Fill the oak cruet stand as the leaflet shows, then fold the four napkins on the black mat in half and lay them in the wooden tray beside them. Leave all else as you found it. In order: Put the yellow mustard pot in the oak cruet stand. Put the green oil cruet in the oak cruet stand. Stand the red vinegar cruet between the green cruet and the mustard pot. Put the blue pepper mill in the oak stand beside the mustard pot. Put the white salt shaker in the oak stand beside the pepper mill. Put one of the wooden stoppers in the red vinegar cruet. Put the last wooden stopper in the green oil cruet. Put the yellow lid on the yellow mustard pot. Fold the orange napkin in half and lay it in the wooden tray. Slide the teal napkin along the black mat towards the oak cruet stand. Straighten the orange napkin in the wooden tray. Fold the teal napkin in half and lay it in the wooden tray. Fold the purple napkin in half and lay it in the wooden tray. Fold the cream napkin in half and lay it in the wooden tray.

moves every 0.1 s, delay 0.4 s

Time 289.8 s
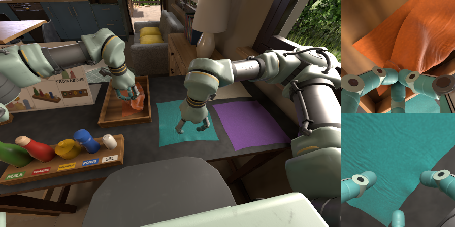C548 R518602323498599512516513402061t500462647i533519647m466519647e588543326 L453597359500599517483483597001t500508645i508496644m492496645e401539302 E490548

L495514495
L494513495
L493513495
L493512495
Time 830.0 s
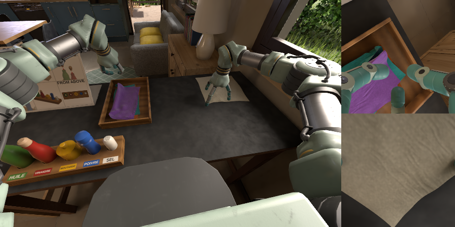C548 R560614388500600500534500406142t500420647i568541647m428541646e594546326 L426582401488586549487449585026t500521647i518489647m482489647e405538307 E490548

R516496515500506500500
R517497517500506500500
R518498517500506500500
R518499518501507500500
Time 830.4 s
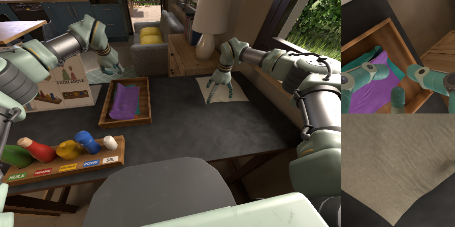C548 R563611390500600500532500405142t500418647i570541647m429541646e593545327 L426582401488586549487449585026t500521647i518489647m482489647e405538307 E490548

R518499517501507499500
R517499515501506499500
R513500512500505499500
R510502508
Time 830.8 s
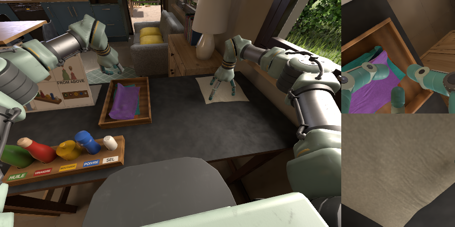C548 R568611396500600499526499403142t500418647i570541647m429541646e588546329 L426582401488586549487449585026t500521647i518489647m482489647e405538307 E490548

R505503504500502500500
R502504501501501500500
R501505499
R500505498
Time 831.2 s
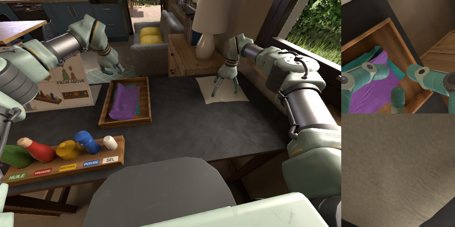C548 R574611402500600500519500402142t500418647i570541647m429541646e581547332 L426582401488586549487449585026t500521647i518489647m482489647e405538307 E490548

R500505497
R499505497
R499504497
R499503497i501500499
